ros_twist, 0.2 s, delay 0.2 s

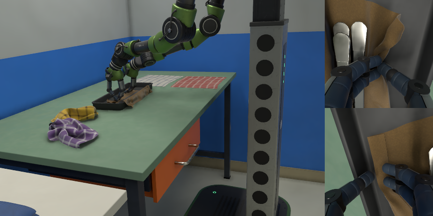R 636 -84 825, 40 1 -92, -92 -1 -40, 12, tips 0 -15 145, 12 14 146, -12 14 146. L 576 89 828, -3 0 -100, 99 10 -3, 0, tips 0 7 146, 12 -5 147, -12 -4 147. Base. Camera -269 1350 1204, 41 -87 -28, -91 -42 -5

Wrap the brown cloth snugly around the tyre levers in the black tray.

right_twist: {linear: {x: -0.017, y: 0.001, z: -0.007}, angular: {x: -0.04, y: 0.18, z: 0.00}}
right_gripper: {position: 0.014}
right_thumb: {thumb_x: 0.000, thumb_y: 0.000, thumb_z: 0.000}
right_index: {index_x: 0.000, index_y: 0.000, index_z: 0.000}
right_middle: {middle_x: 0.000, middle_y: 0.000, middle_z: 0.000}
left_twist: {linear: {x: 0.000, y: 0.000, z: 0.000}, angular: {x: 0.00, y: 0.00, z: 0.00}}
left_gripper: {position: 0.000}
left_thumb: {thumb_x: 0.000, thumb_y: 0.000, thumb_z: 0.000}
left_index: {index_x: 0.000, index_y: 0.000, index_z: 0.000}
left_middle: {middle_x: 0.000, middle_y: 0.000, middle_z: 0.000}
cmd_vel: {linear: {x: 0.000, y: 0.000}, angular: {z: 0.00}}
